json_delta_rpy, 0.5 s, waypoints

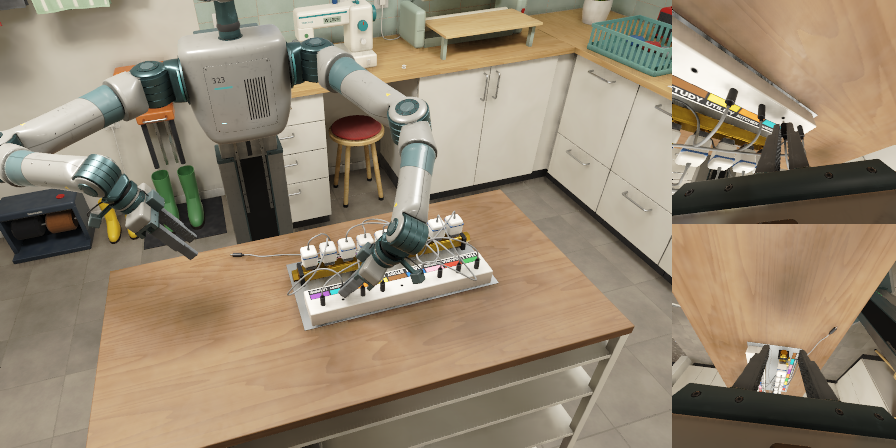R 560 -205 219, 0 51 -86, -100 1 1, 53. L 692 135 90, -35 -44 -83, 77 -64 1, 11. Base. Camera 1502 -71 949, -77 18 -62, 27 96 -5

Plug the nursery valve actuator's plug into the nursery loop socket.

{"right": {"position": {"x": 0.1, "y": 0.0, "z": 0.0}}, "left": {"position": {"x": -3.2, "y": -0.5, "z": -0.6}, "rotation": {"roll": -0.2, "pitch": 0.0, "yaw": -0.1}, "grip": 0.00}}
